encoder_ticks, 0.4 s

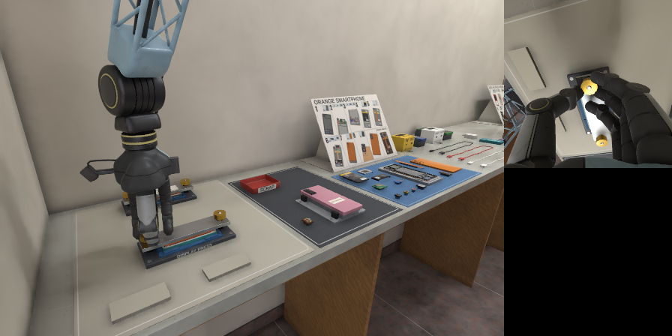R joints -12 53 -2 93 4 34 35, 764 136 57, 0 1 -100, 89 -46 -1, 16, tips 0 -19 174, 30 12 176, 0 20 178, -30 6 174. Torso joints 645. Base. Camera 278 323 358, 68 -66 -33, -70 -71 -1
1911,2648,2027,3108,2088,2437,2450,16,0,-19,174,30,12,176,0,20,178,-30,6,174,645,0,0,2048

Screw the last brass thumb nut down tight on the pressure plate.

1805,2659,1886,3108,2281,2456,2905,1,0,0,165,30,6,173,0,5,173,-30,6,173,645,0,0,2048
